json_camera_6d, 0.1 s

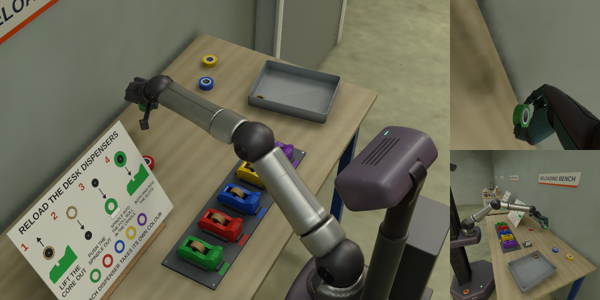R -240 -141 2018, 21 19 96, -93 -26 25, 28, tips 15 17 124, 15 76 125, 6 45 63, -10 43 56, -22 42 51. Base. Camera 1440, 0 -70 -72
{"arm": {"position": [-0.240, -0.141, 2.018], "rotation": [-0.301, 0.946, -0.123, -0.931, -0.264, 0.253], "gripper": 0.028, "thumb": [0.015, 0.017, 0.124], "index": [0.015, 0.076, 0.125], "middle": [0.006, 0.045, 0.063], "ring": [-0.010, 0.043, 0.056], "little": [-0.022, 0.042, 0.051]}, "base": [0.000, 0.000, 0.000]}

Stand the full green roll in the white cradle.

{"arm": {"position": [-0.241, -0.140, 2.017], "rotation": [-0.301, 0.946, -0.122, -0.931, -0.264, 0.253], "gripper": 0.013, "thumb": [0.016, 0.032, 0.122], "index": [0.016, 0.061, 0.123], "middle": [0.006, 0.045, 0.063], "ring": [-0.010, 0.043, 0.056], "little": [-0.022, 0.042, 0.051]}, "base": [-0.003, -0.006, 0.000]}
